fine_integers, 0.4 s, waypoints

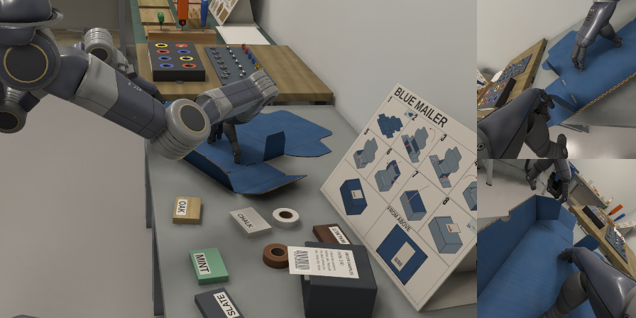R 594 -53 11, 1 2 -100, 3 100 2, 96, tips 15 -19 119, 21 109 122, 5 114 120, -12 114 117, -28 111 97. L 450 120 60, 0 0 -100, -99 -11 0, 36, tips 15 -12 112, 15 -82 113, 6 -44 74, -10 -40 66, -21 -39 59. Base. Camera -151 -1119 649, 53 71 -45, 82 -57 7
59402,-5312,1079,510,31327,276,9600,1510,-1904,11895,2110,10928,12173,458,11430,12043,-1204,11411,11717,-2844,11123,9747,45027,11986,6001,23367,-20985,-49,3618,1494,-1157,11194,1537,-8176,11282,595,-4374,7422,-980,-4009,6602,-2147,-3893,5948,0,0,0

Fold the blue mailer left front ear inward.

59336,-5387,172,502,31415,-15,9600,1511,-1504,11992,2110,10978,12073,371,11231,12143,-1209,11391,11724,-2843,11148,9722,48001,9977,5564,23349,-20967,-52,3633,1546,-1173,11160,1515,-8134,11264,592,-4382,7422,-983,-4010,6615,-2121,-3897,5952,1,6,6
